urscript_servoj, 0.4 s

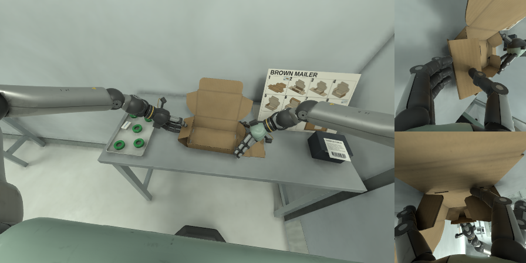R joints 86 46 -112 87 -32 31 -36, 574 -128 34, 0 71 -71, -100 5 5, 126, tips 0 -95 132, 23 27 147, 0 103 128, -23 101 131. L joints 95 52 -124 96 -16 24 -139, 593 143 70, 19 -73 -66, -29 -68 67, 32, tips 0 25 145, 23 -23 147, 0 -24 147, -23 -24 147. Torso joints 699. Base. Camera 128 9 620, 62 7 -78, 12 -99 0
servoj([1.5073, 0.8082, -1.9631, 1.5216, -0.5556, 0.5374, -0.6239]) # right
rq_move(0) # right
set_thumb([0.000, -0.095, 0.132]) # right
set_index([0.023, 0.027, 0.147]) # right
set_middle([0.000, 0.103, 0.128]) # right
set_ring([-0.023, 0.101, 0.131]) # right
servoj([1.6666, 0.9040, -2.1615, 1.6724, -0.2803, 0.4186, -2.4248]) # left
rq_move(191) # left
set_thumb([0.000, 0.025, 0.145]) # left
set_index([0.023, -0.023, 0.147]) # left
set_middle([0.000, -0.024, 0.147]) # left
set_ring([-0.023, -0.024, 0.147]) # left
set_torso([0.699])
set_base([0.000, 0.000, 0.0000])

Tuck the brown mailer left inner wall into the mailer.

servoj([1.4923, 0.8110, -1.9650, 1.5276, -0.5349, 0.5096, -0.6357]) # right
set_thumb([0.000, -0.094, 0.133]) # right
set_index([0.023, 0.026, 0.148]) # right
set_ring([-0.023, 0.096, 0.135]) # right
servoj([1.6574, 0.8749, -2.1434, 1.6843, -0.2797, 0.3831, -2.3989]) # left
rq_move(189) # left
set_thumb([0.000, 0.026, 0.145]) # left
set_index([0.023, -0.024, 0.146]) # left
